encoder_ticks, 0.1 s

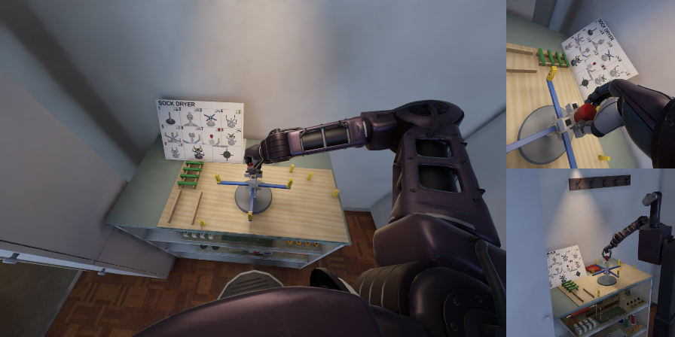R joints 91 46 -112 122 43 -55 73, 472 -87 238, 0 0 -100, 93 36 0, 26, tips 13 20 104, 20 58 105, 6 59 105, -8 35 47, -18 35 43. Torso joints 895. Base. Camera 123 -16 707, 59 -12 -80, -20 -98 0
3088,2574,779,3433,2536,1418,2876,26,13,20,104,20,58,105,6,59,105,-8,35,47,-18,35,43,895,0,0,2048

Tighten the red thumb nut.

3088,2487,779,3443,2519,1184,3202,10,15,36,100,19,51,103,5,49,102,-8,35,47,-18,35,43,895,0,0,2048
